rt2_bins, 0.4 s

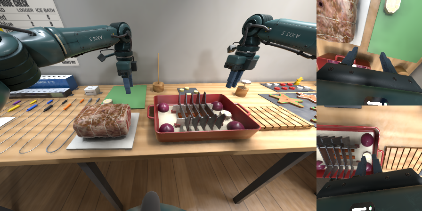R 540 -355 150, 0 1 -100, 25 -97 -1, 18. L 578 104 131, -1 0 -100, 100 2 -1, 66. Base. Head -3 34. Camera 118 -5 339, 82 -5 -56, -5 -100 0

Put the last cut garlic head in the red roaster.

0 128 128 128 128 128 128 213 132 142 123 128 128 133 103 128 128 128 128 128
